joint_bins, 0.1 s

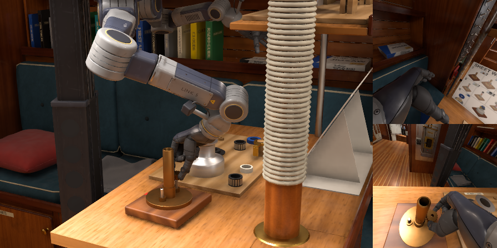R joints 78 76 -114 81 102 -100 -115, 253 -405 947, -28 -22 -93, -61 79 0, 14, tips 15 27 124, 15 67 125, 7 45 63, -10 43 56, -22 42 51. L joints 81 72 -86 117 48 -51 92, 524 249 1155, 41 -58 -71, -82 -57 0, 96, tips 15 12 123, 21 -106 124, 4 -106 125, -13 -107 122, -28 -104 102. Torso joints 702. Base. Camera 376 -1602 1440, -8 95 -29, 100 8 -1

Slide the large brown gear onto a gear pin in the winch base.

128 127 128 128 127 129 128 0 128 128 128 128 128 128 128 128 128 128 128 128 128 128 128 128 128 128 128 128 128 128 255 128 128 128 128 128 128 128 128 128 128 128 128 128 128 128 128 128 128 128
